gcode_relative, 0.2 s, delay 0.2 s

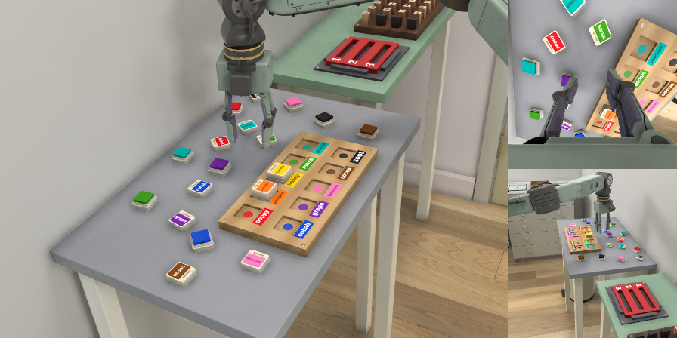R 725 -208 72, 3 -3 -100, -100 3 -3, 49. Camera 540 672 624, 17 -80 -57, -99 -15 -8

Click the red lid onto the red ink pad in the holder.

G91 G1 X22.5 Y-21.3 Z-3.5 A-0.5 B-0.4 C7.2 S49.1
